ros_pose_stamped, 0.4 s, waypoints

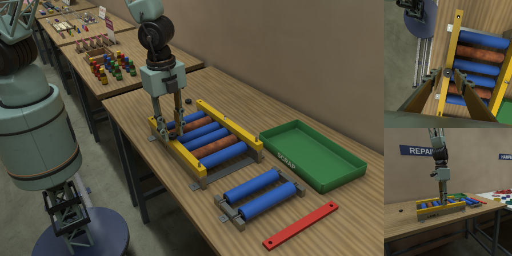R 422 -431 117, 0 0 -100, 100 5 0, 43. Base. Camera 71 -1301 715, 37 76 -54, 86 -49 -10
pose: {position: {x: 0.4217, y: -0.4310, z: 0.1175}, orientation: {x: 0.689, y: 0.724, z: -0.001, w: 0.001}}
gripper: {position: 0.0426}
base: {forward: 0.0000, left: 0.0000, turn_left: 0.000}

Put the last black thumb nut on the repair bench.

pose: {position: {x: 0.4218, y: -0.4300, z: 0.1173}, orientation: {x: 0.888, y: 0.460, z: -0.002, w: 0.001}}
base: {forward: 0.0000, left: 0.0001, turn_left: 0.000}
